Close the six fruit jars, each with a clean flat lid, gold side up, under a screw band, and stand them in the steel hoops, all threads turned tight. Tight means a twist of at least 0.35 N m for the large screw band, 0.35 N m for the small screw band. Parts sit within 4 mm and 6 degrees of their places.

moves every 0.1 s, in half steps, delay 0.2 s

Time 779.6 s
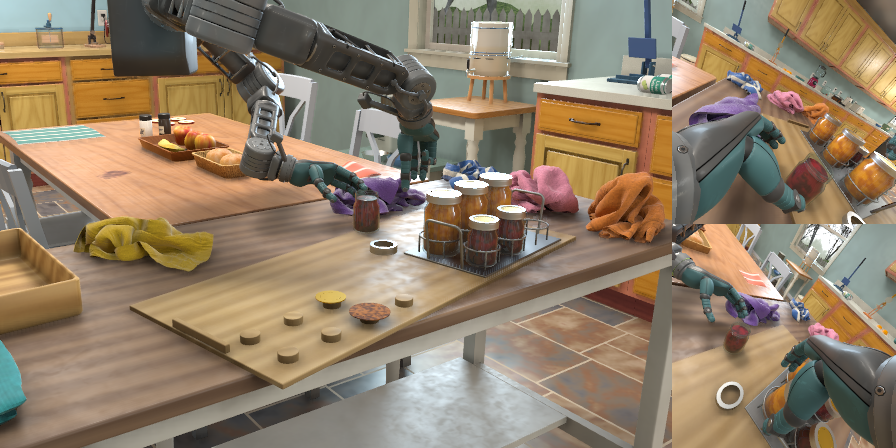C517 R532580584500600499515501599081t515499624i524594626m507595626r490540566e461500520 L506600643565542437431499428080t515501624i521406625m504406626r488405621e450552739

R427508397500432500500
R435508392500432500500
R440508389500432502500
R442510387498430502500
R444514387498430500500
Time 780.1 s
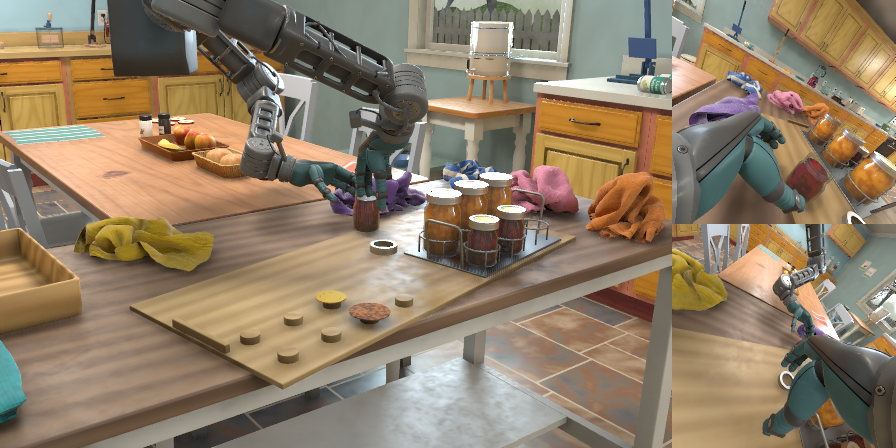C517 R514582556501600501454500589081t515499624i524594626m507595626r490540566e452494517 L506600643565542437431499428080t515501624i521406625m504406626r488405621e450552739

R448524388498432500500
R454542397498432502500
R463574422498432502500
R475592449498436500500
R489582475498448500500
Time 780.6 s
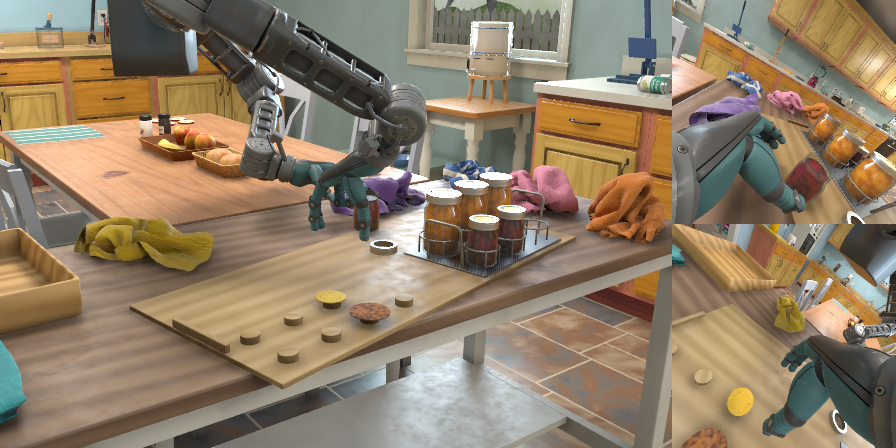C517 R503591532500600501413500550081t515499624i524594626m507595626r490540566e453495517 L506600643565542437431499428080t515501624i521406625m504406626r488405621e450552739

R497558490498464500500
R500530498498482500500
hold
hold
R500500500500500500500
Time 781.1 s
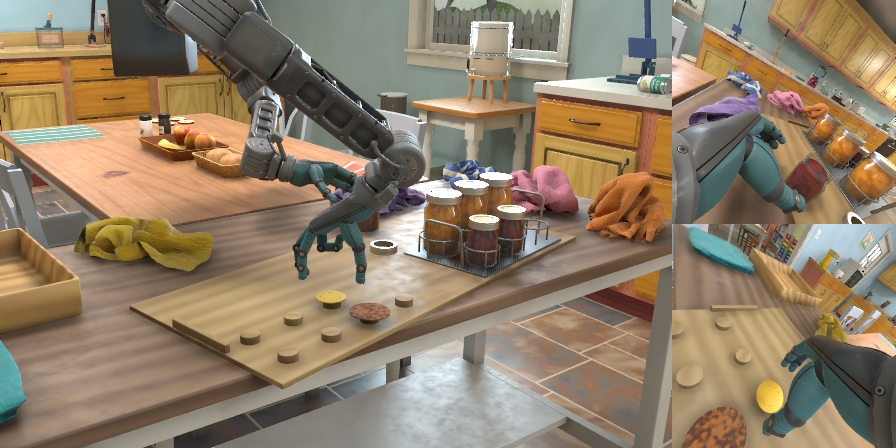C517 R501604529500600500403500523081t515499624i524594626m507595626r490540566e458501519 L506600643565542437431499428080t515501624i521406625m504406626r488405621e450552739

hold
hold
hold
L498500500
R498502500
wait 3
R500510500t500505500i500497499m500496499
R500520500
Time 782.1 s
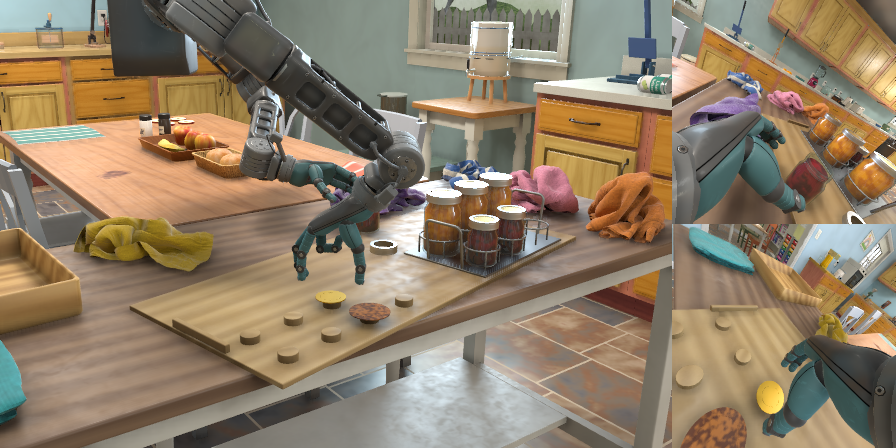C517 R501605529500600500403500524081t515499624i524594626m507595626r490540566e458501519 L506600643565542437431499428080t515501624i521406625m504406626r488405621e450553739

R500524500500500502500t500505500i500496500m500495500
R500524500501500504500t500504500
R500526502t500513500i500493501m499494500r500500498
R500526500500500502500t500504500i500497500m500498500r499500500
R500524500t500497500i500500499r500500501
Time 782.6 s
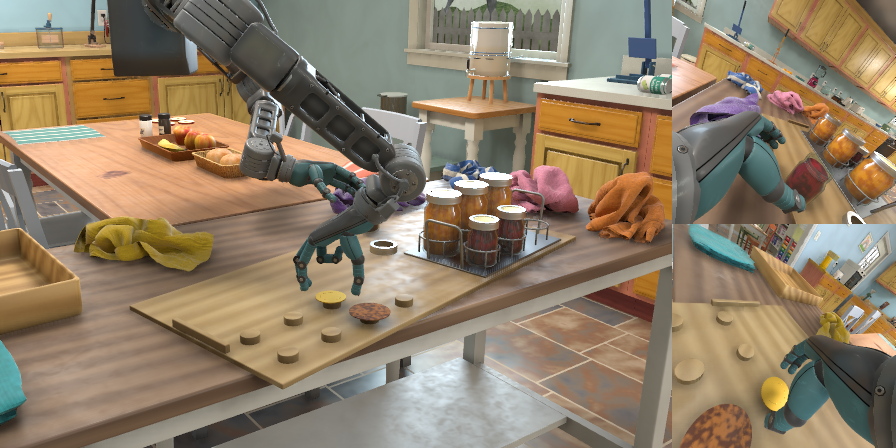C517 R501611529498600500403498524065t515508624i524588626m506588625r490540566e461505521 L506600643565542437431499428080t515501624i521406625m504406626r488405621e450553739

R500518500i500502500m500502500r500500501
R500510502
R500504500
hold
Rt500499500
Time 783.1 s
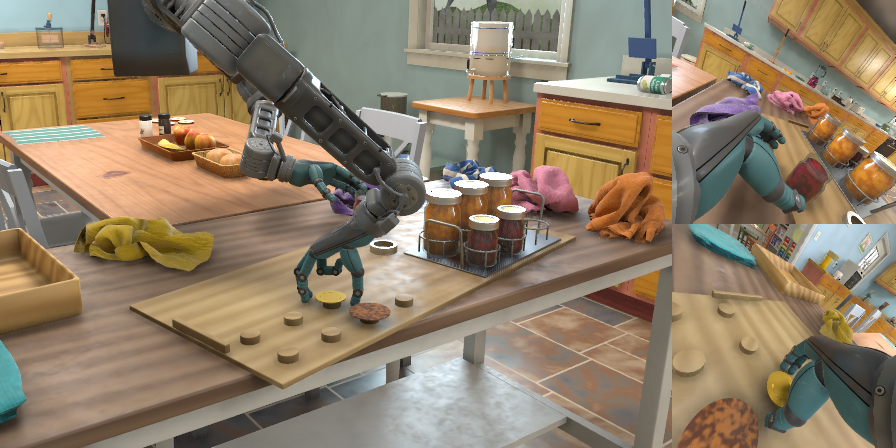C517 R501615529497600500403497524068t515506624i524588626m506588625r490540566e463508522 L506600643565542437431499428080t515501624i521406625m504406626r488405621e450553739

hold
R500502500
R500504500
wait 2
R498496500t500511500i500490500m500489500
R498492498
Rt500504500i500496500m500498500
R500496500t500503500i500500499m500499500r500500499
Ri500497500m500497500r500499500
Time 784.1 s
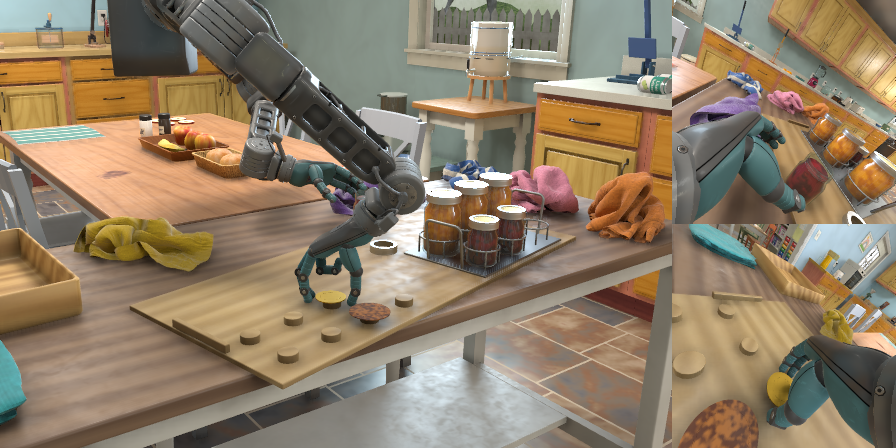C517 R500614529498600500403498524050t515515624i524579626m506579625r490540566e462507521 L506600643565542437431499428080t515501624i521406625m504406626r488405621e450553739

Rt500501500i500497500m500497500r500500499
Rt500501500i500497500m500498500r500500498
Rt500503500i500498500m500498500
Rr500500498
Ri500498500
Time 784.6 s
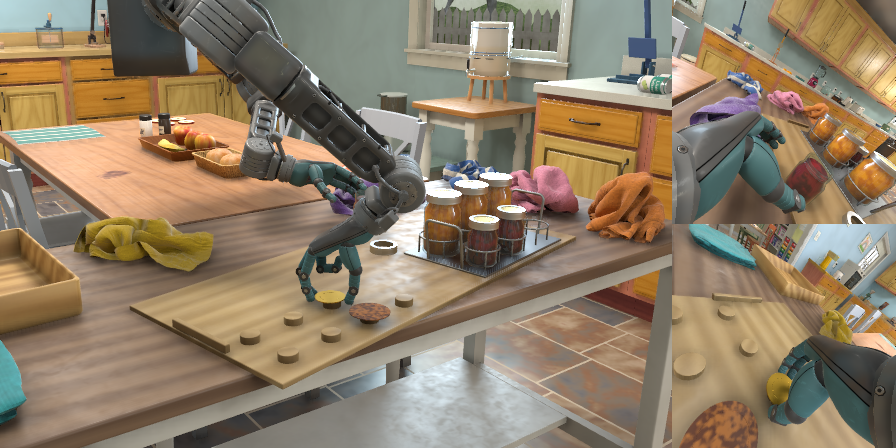C517 R500614529497600500403497524048t515515625i524577626m506578625r490540564e462507521 L506600643565542437431499428080t515501624i521406625m504406626r488405621e450553739

Ri500497500m500498500
R500498500
R500488500i500498500
R501472504t500502500i500499500
R504454526r500500501
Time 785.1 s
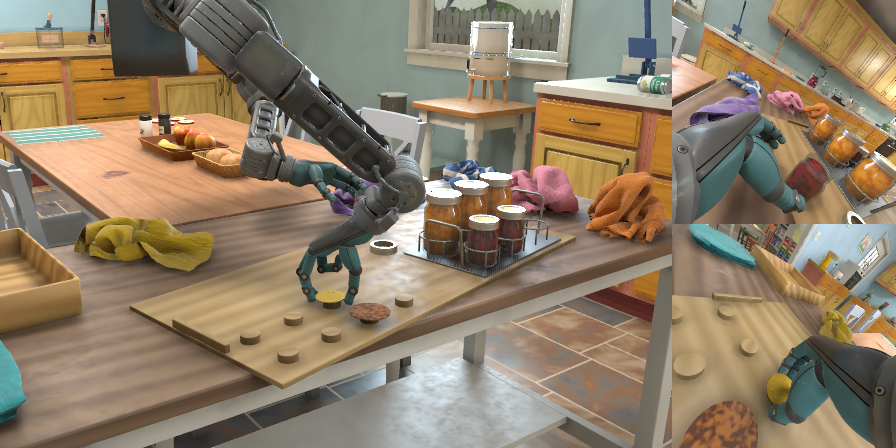C517 R500613529497600500403497524046t515515625i524576626m506577626r490540563e462506521 L506600643565542437431499428080t515501624i521406625m504406626r488405621e450553739

R510444555
R516452587500498500500
R519466608500494500500t500502499
R522472618502490502500
R522472618502488502500r500500501
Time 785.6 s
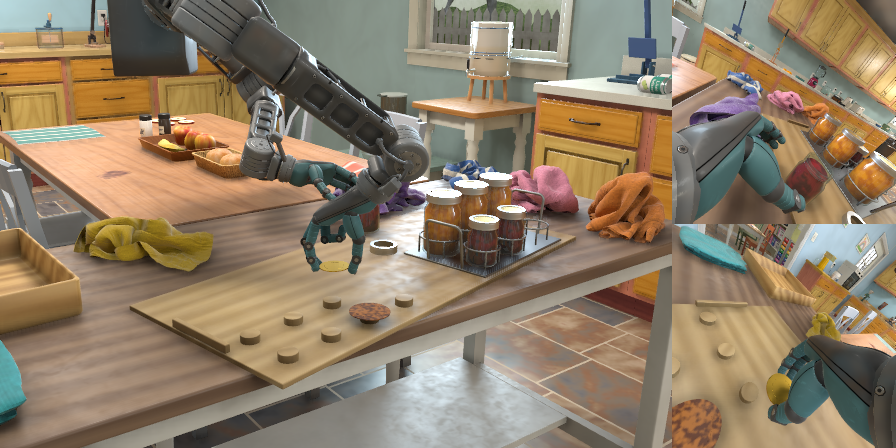C517 R503601543498600500403498522047t515515625i524576626m506577626r490540564e461504521 L506600643565542437431499428080t515501624i521406625m504406626r488405621e450553739

R520472618500488500500
R520472618500486500500
R520474618500486500500t500501500e556532541
R522472618500486500500e561530548
R522472616500488500500
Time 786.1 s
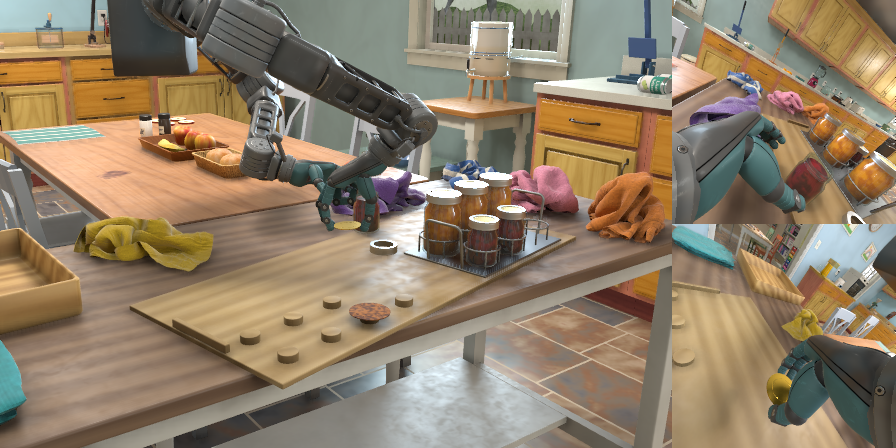C517 R509594576497600500401497511047t515515624i524576626m506577626r490540565e473512528 L506600643565542437431499428080t515501624i521406625m504406626r488405621e450553739

R520472616500488500500
R520472616500486500500
R522474618502486500500
R522474618502488500500e560520587
R519478610500488500500e554512587
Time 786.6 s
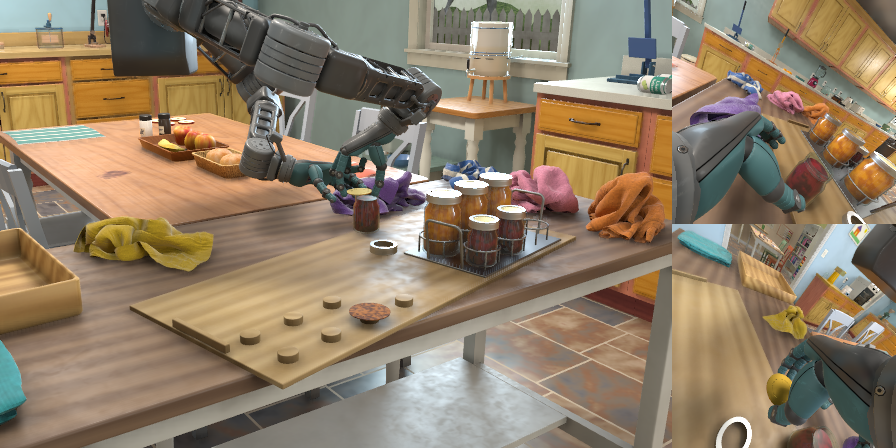C517 R515586611497600500400497497047t515515624i524576626m506577626r490540565e490521546 L506600643565542437431499428080t515501624i521406625m504406626r488405621e450553739

R515492583500490500500
R509506553500492500500
R504508526
hold
hold
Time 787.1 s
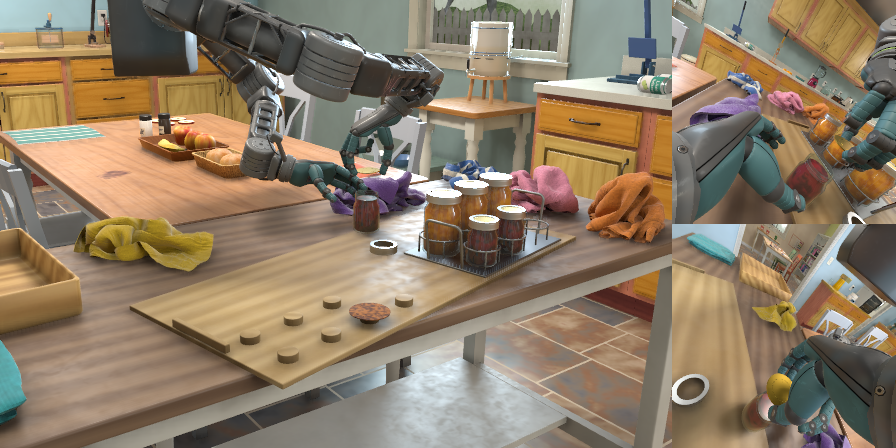C517 R519584630497600499401497489047t515515624i524576626m506577626r490540565e499524563 L506600643565542437431499428080t515501624i521406625m504406626r488405621e450553739

hold
hold
R500518502
R501536504
R501546504
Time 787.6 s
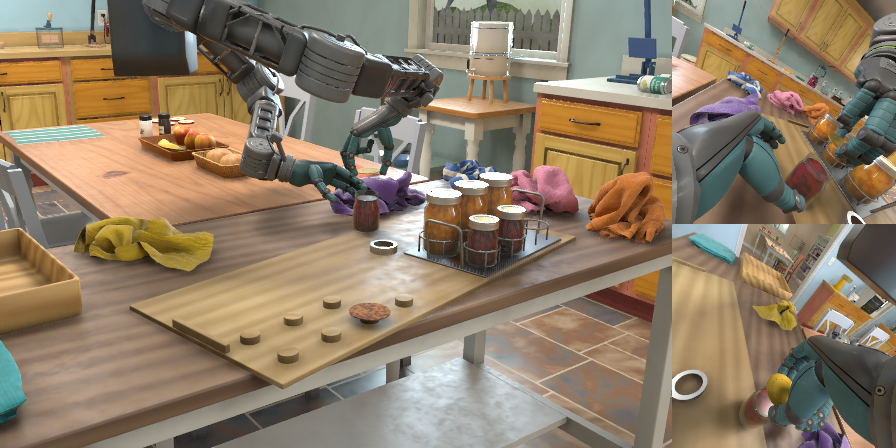C517 R519584631497600500401497489047t515515624i524576626m506577626r490540565e499525564 L506600643565542437431499428080t515501624i521406625m504406626r488405621e450553739

R500544502
R500534502
R500522500
R500510500
hold
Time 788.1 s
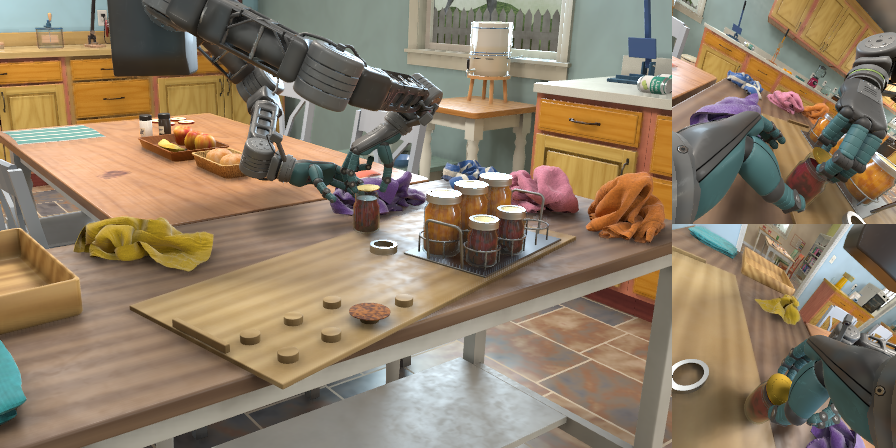C517 R519595632497600499401497489047t515515624i524576626m506577626r490540565e499529566 L506600643565542437431499428080t515501624i521406625m504406626r488405621e450553739

hold
hold
hold
Rt500501500i499500500m500499500
Rt500499500i500501500m500501500
Rt500497500i500504500m500504500
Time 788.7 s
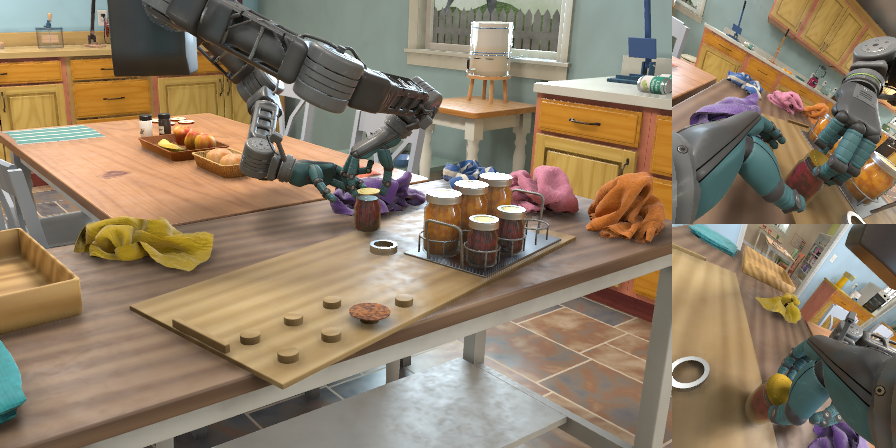C517 R519596632497600500401497489047t515514624i524576626m506577626r490540565e499529566 L506600643565542437431499428080t515501624i521406625m504406626r488405621e450553739

Rt500495500i500506500m500506500
Rt500491500i500511500m500510500r500500501
Rt500493500
Rt500496500
hold
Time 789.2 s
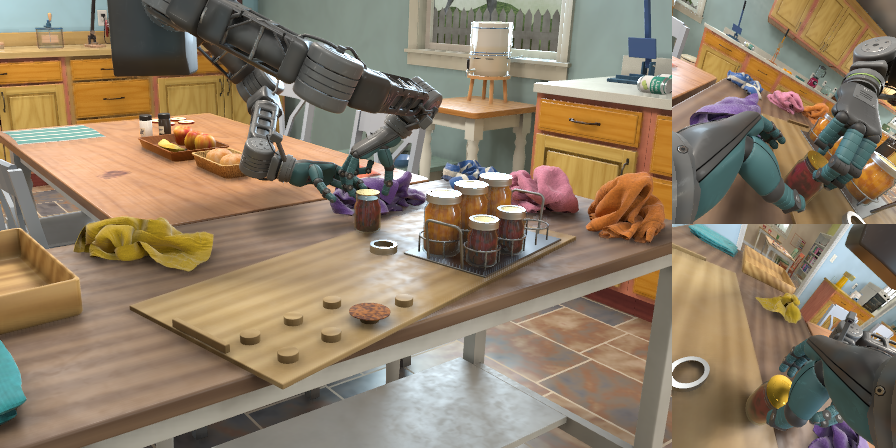C517 R519596631497600499401497489066t515506624i524587626m506587626r490540565e499529566 L506600643565542437431499428080t515501624i521406625m504406626r488405621e450553739

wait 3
R500498500
R500482498
R503468492
R511480460500494500500
R516504427500486500500e489482461
R518526409500478498500e484484456
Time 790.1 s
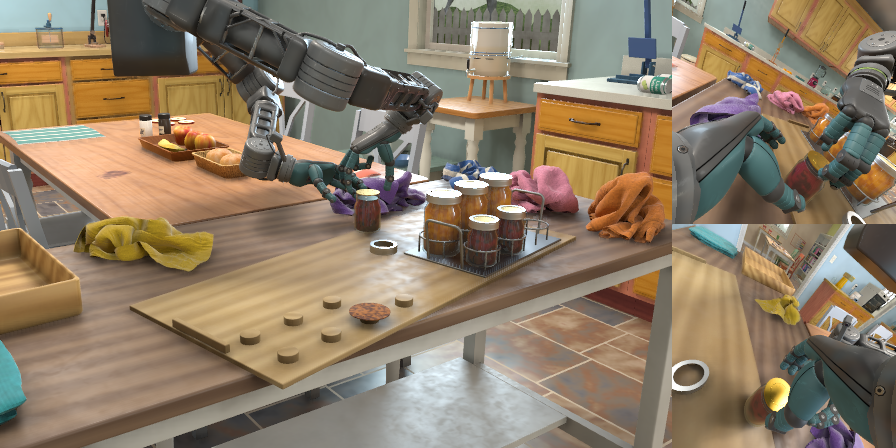C517 R519591630497600500401497488068t515505624i524588626m506588626r490540566e498527563 L506600643565542437431499428080t515501624i521406625m504406626r488405621e450553739

R521540404502472498500e482490460
R521546406502470498500 L500500500
R518546413500470498500
R514542438500476498500
R507534465500482498500
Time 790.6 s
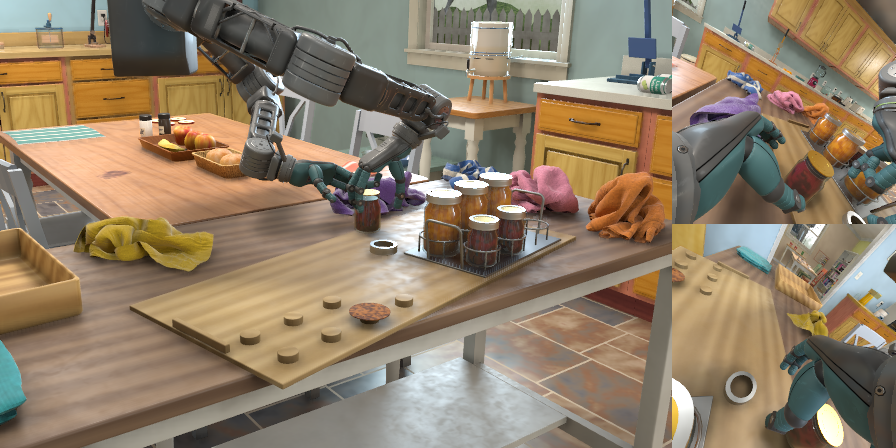C517 R525600605499600500406499466068t515505624i524588626m506588626r490540566e494524553 L506600643565542437431499428080t515501624i521406625m504406626r488405621e450553739

R504518485
hold
R500500500
hold
R500502500 L502502498
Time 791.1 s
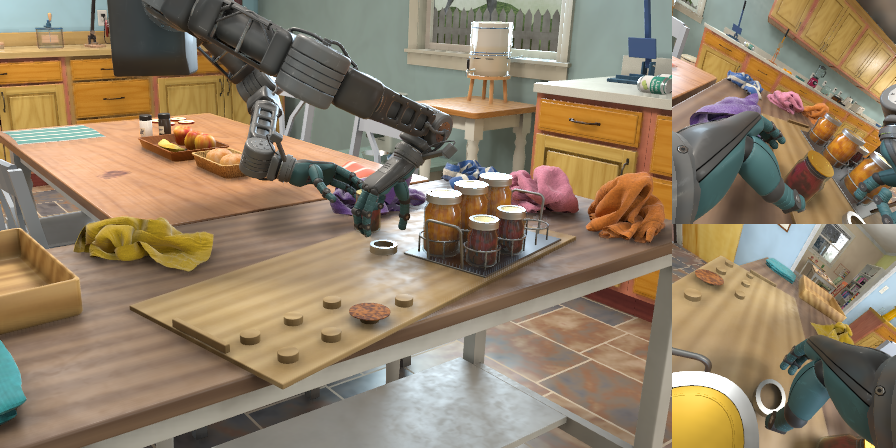C517 R526606598500600500410500456068t515505624i524588626m506588626r490540566e493525552 L506600643565542437431499428080t515501624i521406625m504406626r488405621e450553739

R498512500 L510512486e490516483
R498526498 L522524473e480530468
R496534499 L535534461e475536453
R498534500 L542534456e476536443
R500528500 L538526465e477530451
R500520500 L525516476e479522465
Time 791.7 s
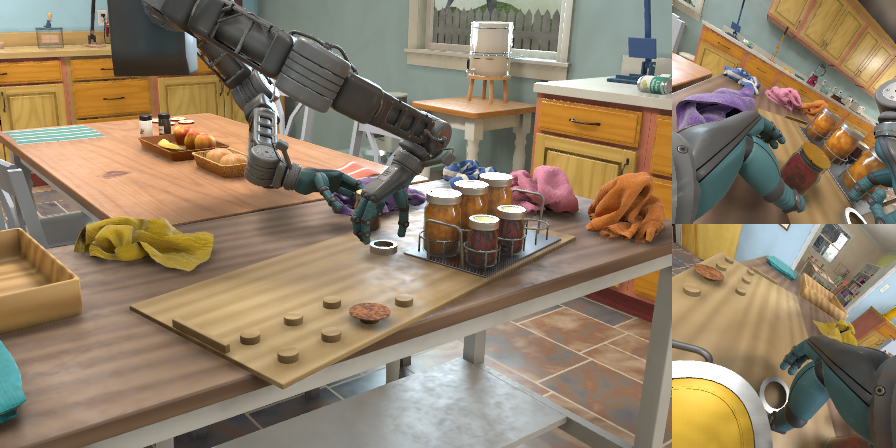C517 R525612598500600500410500456068t515505624i524588626m506588626r490540566e493528554 L512606637565542437431499428080t515501624i521406625m504406626r488405621e445560729

L513508490e487512482
R500504500 L504502497
hold
R500500500
R500496500
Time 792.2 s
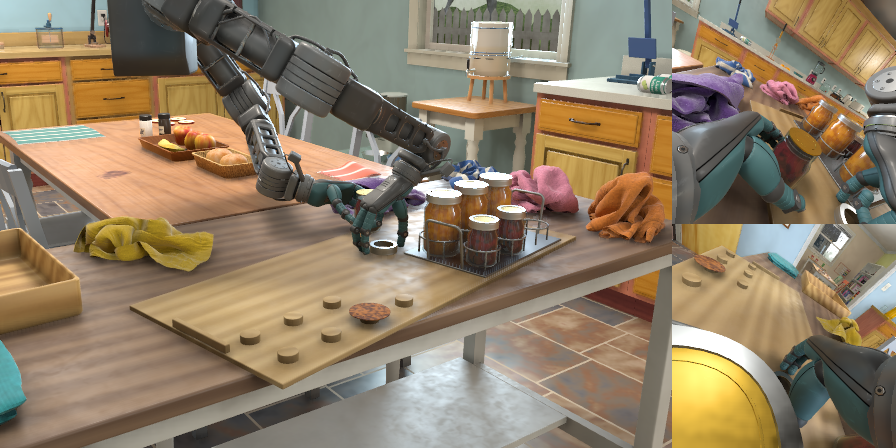C517 R526615598500600500410500456068t515505624i524588626m506588626r490540566e493529555 L517609632565542437431500428080t515501624i521406625m504406626r488405621e442563725

R500474500
R500452500
R502454498
R504472497
R502488500
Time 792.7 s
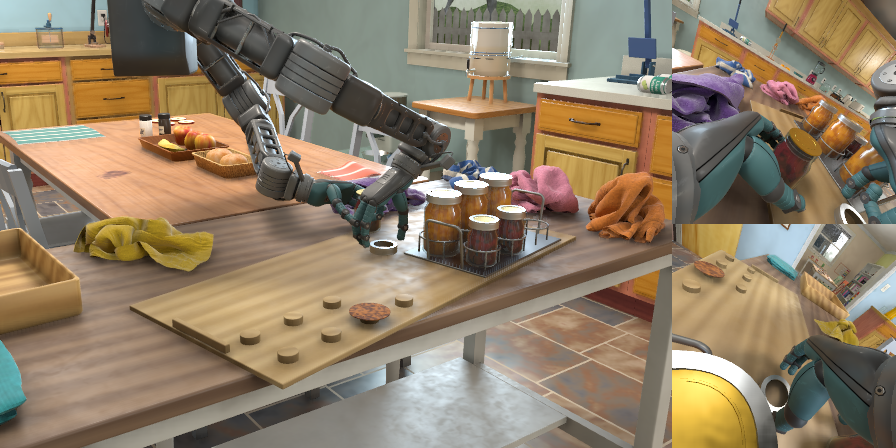C517 R526608598500600500410500456068t515505624i524588626m506588626r490540566e492526552 L517609632565542437431499428080t515501624i521406625m504406626r488405621e442563725

hold
hold
hold
R500522502
R499544504
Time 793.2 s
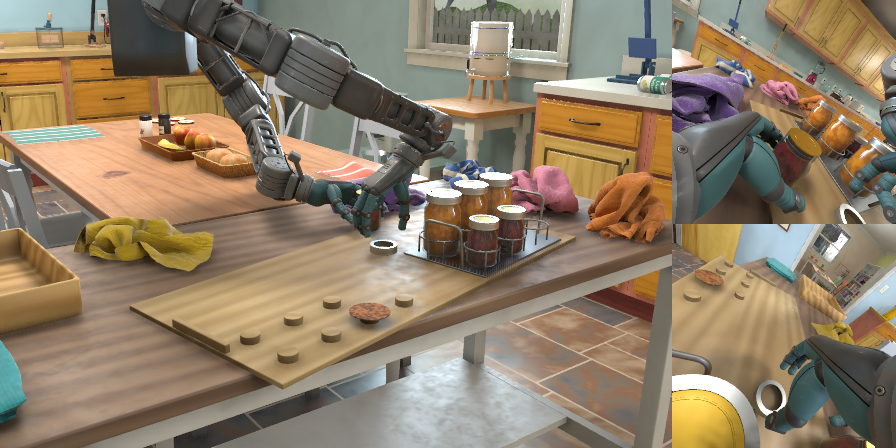C517 R526606598500600500410500456068t515505624i524588626m506588626r490540566e492525552 L516609632565542437431500428080t515501624i521406625m504406626r488405621e442563725

R499544504
R500532502
R500518498
hold
hold
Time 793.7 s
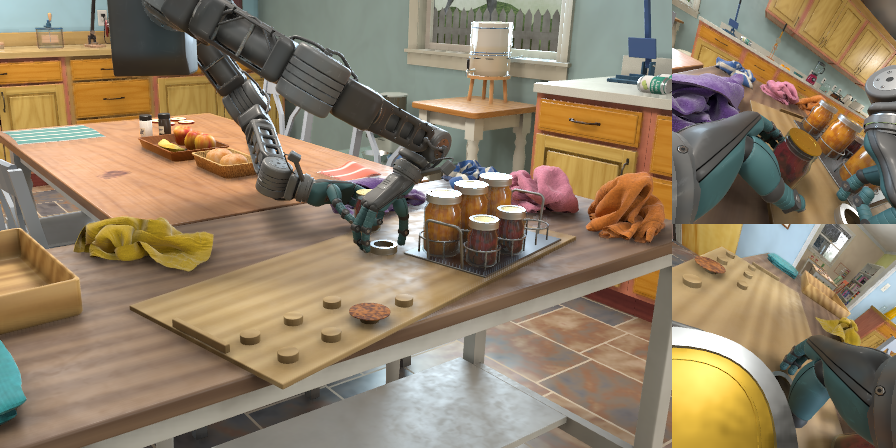C517 R526615598500600500410500456068t515505624i524588626m506588626r490540566e493529555 L516609632565542437431500428080t515501624i521406625m504406626r488405621e442563725

hold
R500472502
R500448500e502474484
R503454495e502474484
R501474494
hold
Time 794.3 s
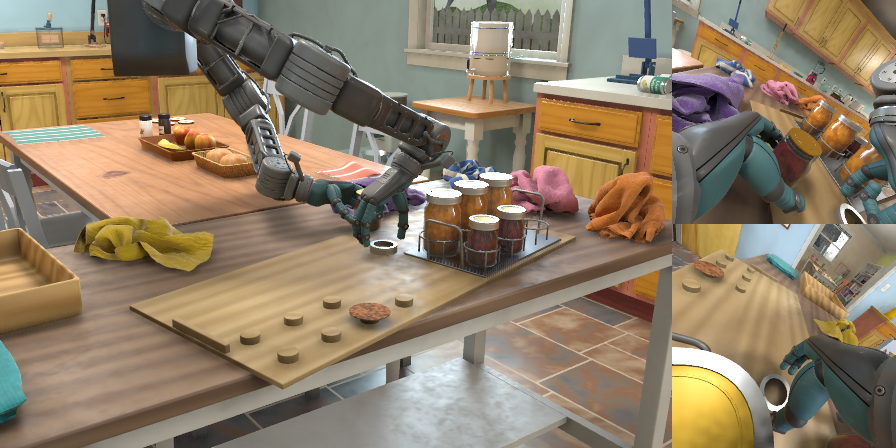C517 R526607598500600500410500456068t515505624i524588626m506588626r490540566e493525552 L517609632565542437431500428080t515501624i521406625m504406626r488405621e442562725

hold
hold
R500520502
R498540502
R498544502
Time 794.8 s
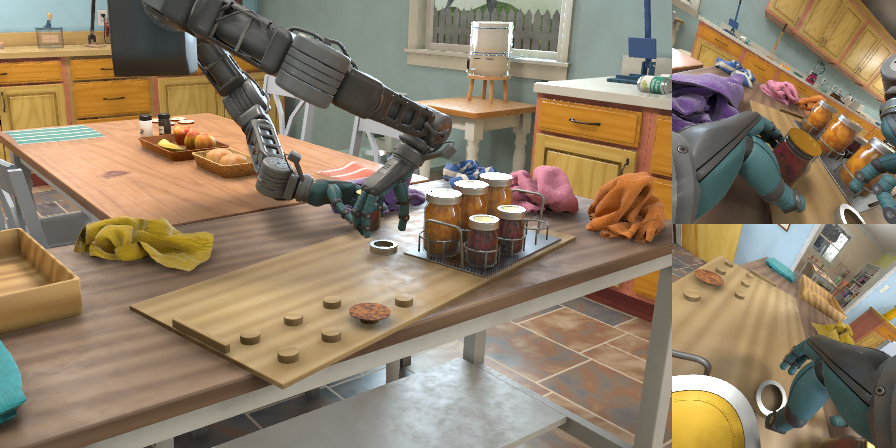C517 R526608598500600500410500456068t515505624i524588626m506588626r490540566e493525552 L517609632565542437431500428080t515501624i521406625m504406626r488405621e442563725

R498534502
R500516500
hold
hold
R500500500
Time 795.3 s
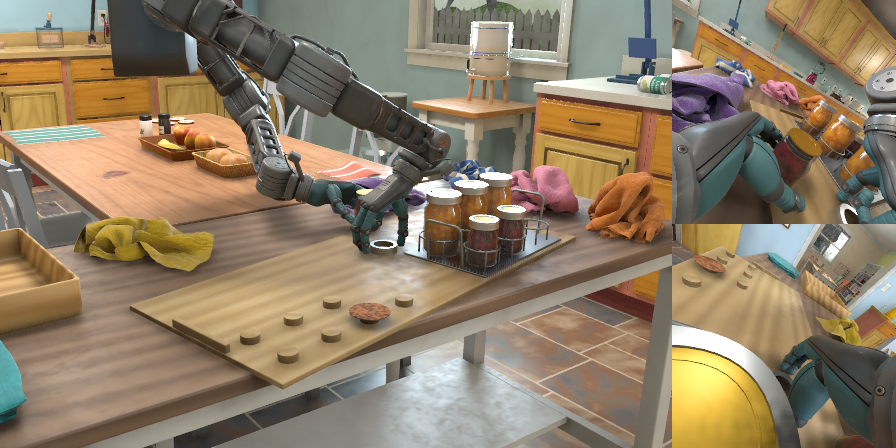C517 R525615598500600500410500456068t515505624i524588626m506588626r490540566e493528555 L516609632565542437431500428080t515501624i521406625m504406626r488405621e442563725

Rt500508500i500496499m500494499 Lt500495500i500506500m500505500r500506500
Rt500512500i500490499m500488499 Lt500489500i500512500m500511500r500512500
R502500502t500506500i500489500m500490500 Lt500489500i500512500m500512500r500512500
Rt500504500i500495500m500495500 Lt500489500i500512500m500512500r500512500
Rt501507500 Lt500490500i500501500m500507500r500505500
Rt502525496i499491499m500491498r500500498 Lt500497500i500498500m500506500r500505500
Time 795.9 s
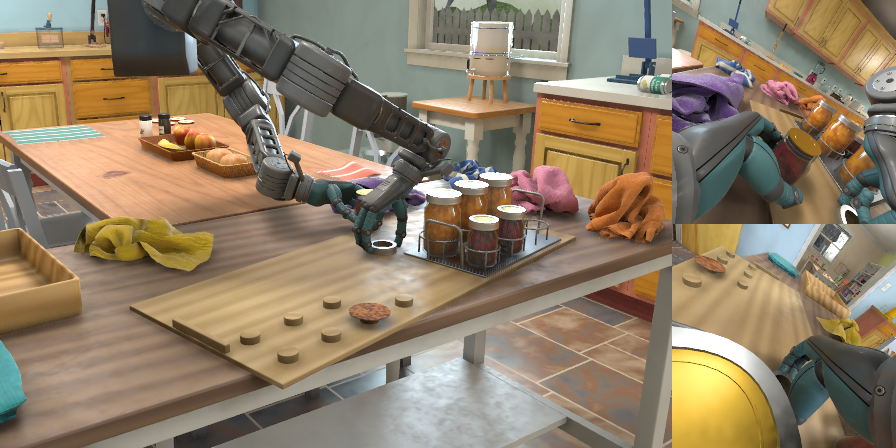C517 R526615598500600500410500456053t515512624i524579625m506579625r490540566e493528555 L516609632565542437431500428058t515490625i521417625m504417626r488417621e442563725

R500498500t504540489i498482497m500483495r500500497 Lt501486499i500509499m500504499r500504500
R500478500t504541487i498479496m500480494r500500497 Lt502470494i499519497m500509497
R499450504500498500500t503538489m500479494r500500497 Lt504456487i499525495m500513496r500506499
R497420519500486500500t502533491i498481497m500481495r500500497 Lt503457487r500506499
R491402540500472500500t501527494i498484498m499485496e518456500 Lt504455485i500526494m501516496
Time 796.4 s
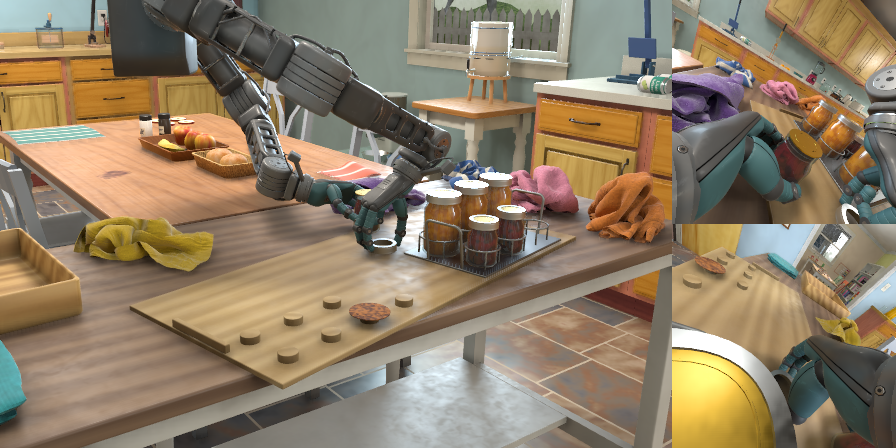C517 R526612599500600500410500456049t515516624i525580625m506579625r490540562e493527553 L516609632565542437431500428051t515487625i521421625m504421625r488423622e442563725

R485414571500458500500t501521496i498488498m499489497r500501497e541444531 Lt503456485
R481436595500446500500t501515498i498491499m500491498e555438561 Lt503458486m500515496
R475454610500440502500t501511499i499493500m501493499r500501497e561436589 Lt502462489i499523495m500514497
R475468608500440502500t501510499i499495500m501495499r500501498e554434600 Lt502466491i499521496m500512497r500505499
R481488583500452500500t501512499i499494500m500494499e539450590 Lt501469493i499519497m500511498r500504500
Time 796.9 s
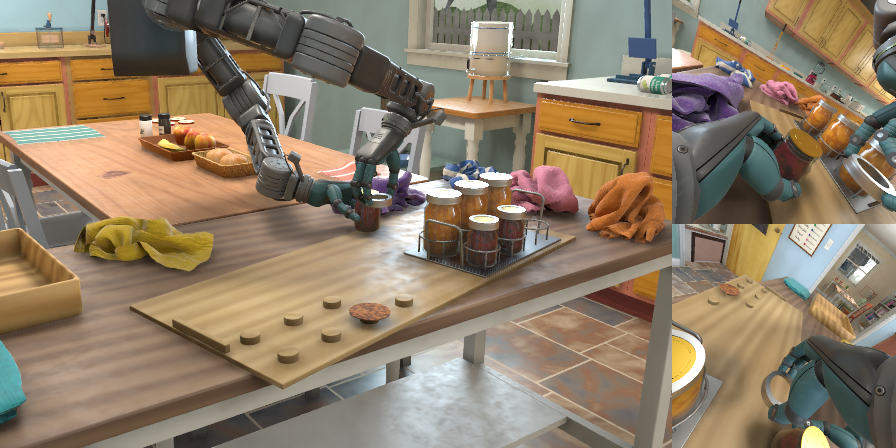C517 R522590616500600500432501427050t515514625i524579625m506579625r490541558e504512564 L516609632565542437431500428051t516487624i521421625m504421625r488424621e442563725

R487504554500466500500t501518497i499492498m500492498r500501499 Lt501471494i500517497m500510498
R494508527500482500500t502522496i499490498m500490497 L500500498500500500500t500473495i500516498
Rt502522496i499489498m500489497 Lt500474495i500515498m501509498
Rt502524495m500488497
Ri498488499 Lt501469493i500516497m500510498
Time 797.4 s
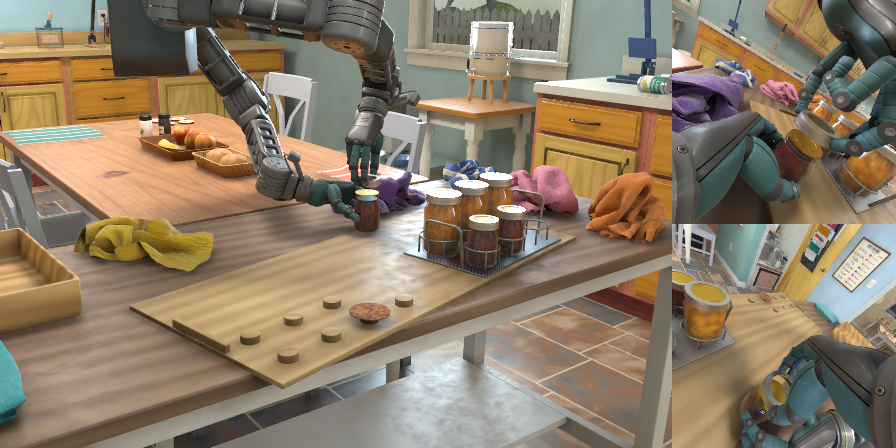C517 R518589633500600500460500408050t515514624i524579625m506579625r490543556e509506578 L516609632565542437431500428051t515488624i521421625m504421625r487424622e442563725

Rt502523496 Lt502463491i500520496m500512497r501505499
R500504498 Lt502461490i500521496
R499510496t501522496i498489498m500489497
R499516496t501521497m500490498 Lt502462490i499521496r500505499
R500518498t501520497
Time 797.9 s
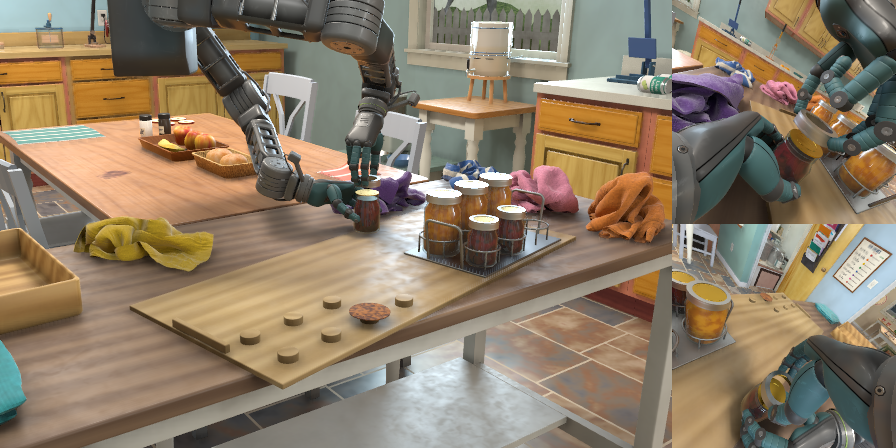C517 R518589632500600500460500409049t515515624i524579626m506579625r490543556e509506578 L517609632565542437431500428051t515487624i521421625m504421625r488424622e442563725

R500516500i499490499 Lt501464491i499520496
R500516500
R500516500 Lt501466492i500519497m500511498r500504499
R500514500
R500508500
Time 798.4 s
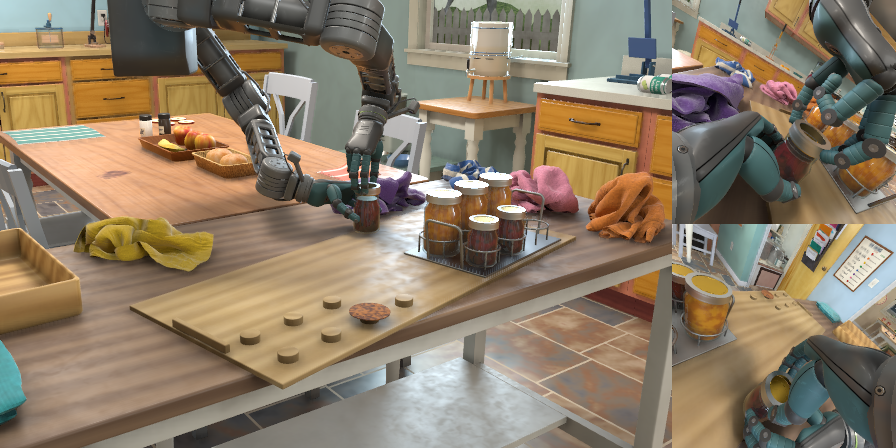C517 R518594632500600500460500409050t515514624i524579625m506579625r490543556e509509578 L516609632565542437431500428051t515488624i521421625m504421625r488424621e442563725

Lt501468493i499518497
Lt501469493i499517497m501510498
hold
R500502498500504500500 Lr501503500
R500502498500530500500
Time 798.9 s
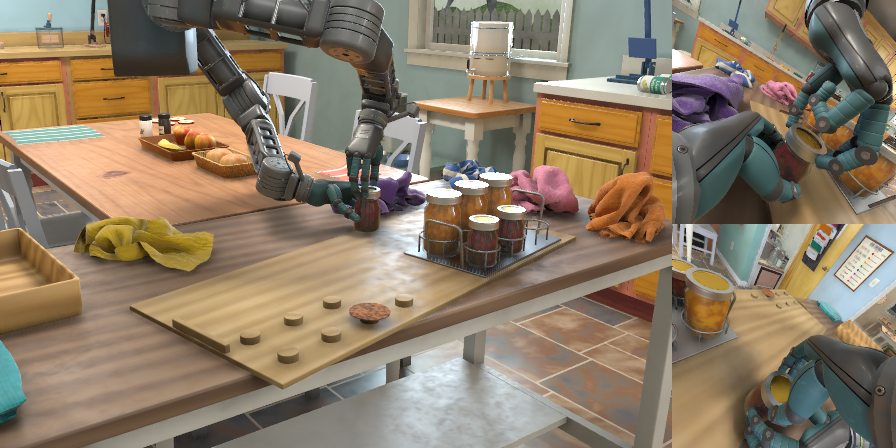C517 R518595632500600500459500409050t515514624i524578625m506578625r490543556e509509579 L517609632566542437431500428051t515488624i521421626m504421626r487424621e442563725

R498502498500562500500e496508488
R498504498500588500500
R498504500502604500500
R496502501502610500500t503520497i498491499m500491498
R496502501500612500500e475510435
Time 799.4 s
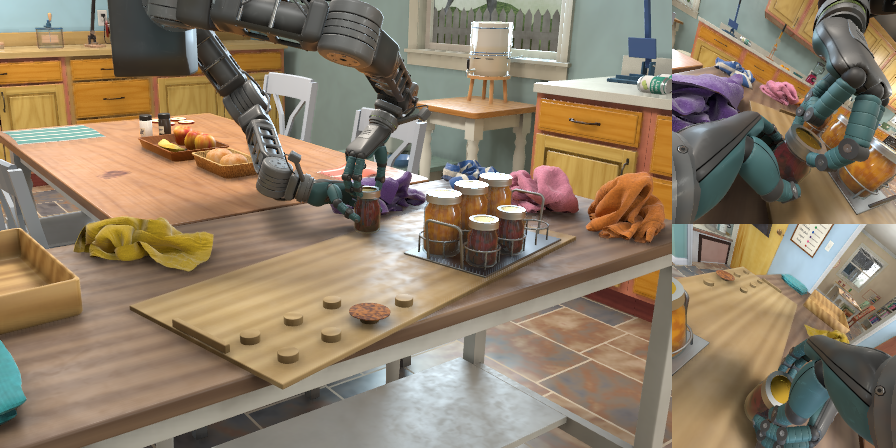C517 R518595632500600500410500457050t514514624i525578625m506578625r490543556e507512574 L517609632565542437431500428051t515488624i521421626m504421626r488424622e442563725

R496504501500612502500
R498504502502612502500e463502420
R496504501502614500500
R496504501500614500500t502522497m500490498e452492418
R496504503500612500500 Lt502468493i500518497m500511497r500505499
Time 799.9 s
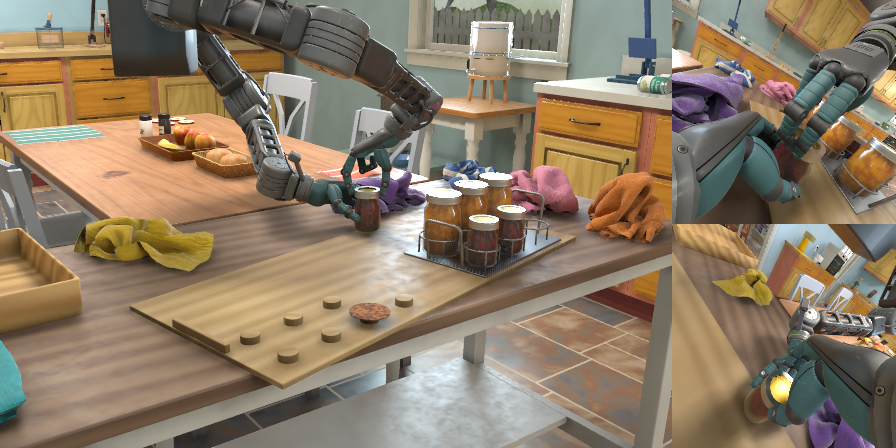C517 R518595632500600499417501556050t514514624i524578625m506578625r490543556e498514555 L517609632565542437431500428051t515487624i521421626m504421626r488424622e442563725

R498504502502610500500
R496504501502596502500
R498504500502580500500e466482460
R498504502500574500500
R496504501500568500500
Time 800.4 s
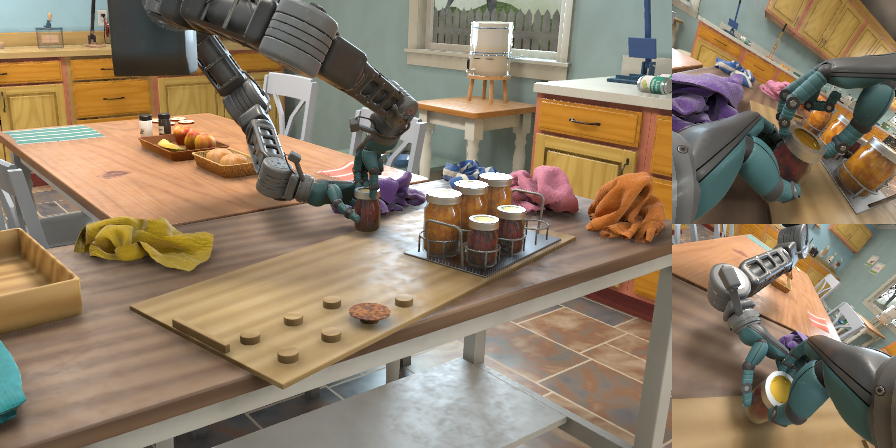C517 R519595632500600499490501600050t514513625i524578625m506578625r490543556e486510538 L517609632565542437431500428051t515488624i521421626m504421626r488424622e442563725

R496504503502562500500t503521496m500491498
R496504503502560500500e475516483
R496504503500560500500e472536486
R496504503500564500500e472544490
R498504502500568500500e477546495
